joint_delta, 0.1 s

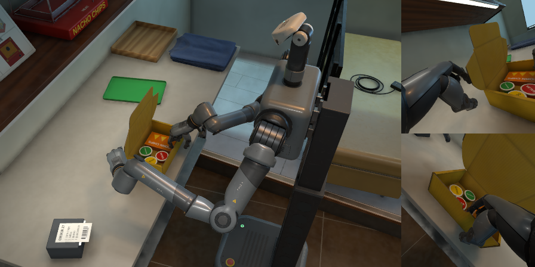R joints 13 15 -54 114 -8 -81 45, 458 32 935, 2 0 -100, 97 26 2, 23, tips 17 19 123, 26 74 125, 6 43 74, -13 40 67. L joints 9 42 2 100 91 -57 -33, 597 265 1025, 21 -51 -84, -71 51 -49, 25, tips 17 -18 124, 26 -75 125, 6 -44 75, -13 -41 67. Torso joints 753. Base. Camera -14 1153 2205, 23 -68 -70, -94 -34 2

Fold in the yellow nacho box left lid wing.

R499500500486511506499501t500500500i500500500m500502507r500500500 L423494504599439560571499t500500500i500500500m500500500r500500500
